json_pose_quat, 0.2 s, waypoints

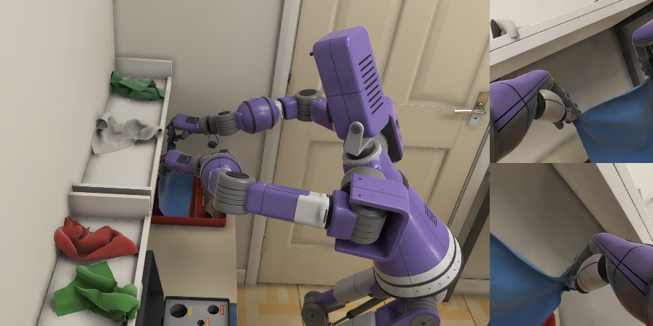R 696 -317 177, 50 -17 -85, 86 1 50, 0, tips 13 45 123, 21 50 126, 2 49 127, -13 46 122. L 654 -124 187, 47 -23 -85, -87 4 -50, 0, tips 14 -50 123, 24 -52 126, 4 -51 126, -13 -47 122. Base. Camera 242 1267 1305, 10 -80 -59, -98 -19 9
{"right": {"position": [0.696, -0.317, 0.177], "rotation": [0.244, 0.694, 0.667, 0.124], "gripper": 0.000, "thumb": [0.013, 0.045, 0.123], "index": [0.021, 0.050, 0.126], "middle": [0.002, 0.049, 0.127], "ring": [-0.013, 0.046, 0.122]}, "left": {"position": [0.654, -0.124, 0.187], "rotation": [0.102, -0.645, 0.713, -0.256], "gripper": 0.000, "thumb": [0.014, -0.050, 0.123], "index": [0.024, -0.052, 0.126], "middle": [0.004, -0.051, 0.126], "ring": [-0.013, -0.047, 0.122]}, "base": [0.000, 0.000, 0.000]}

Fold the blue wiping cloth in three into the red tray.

{"right": {"position": [0.692, -0.318, 0.172], "rotation": [0.237, 0.695, 0.669, 0.117], "thumb": [0.020, 0.077, 0.106], "index": [0.019, 0.028, 0.115], "middle": [0.006, 0.037, 0.120]}, "left": {"position": [0.650, -0.126, 0.183], "rotation": [0.098, -0.646, 0.714, -0.251], "thumb": [0.018, -0.077, 0.110], "index": [0.019, -0.034, 0.118], "middle": [0.005, -0.041, 0.120]}}
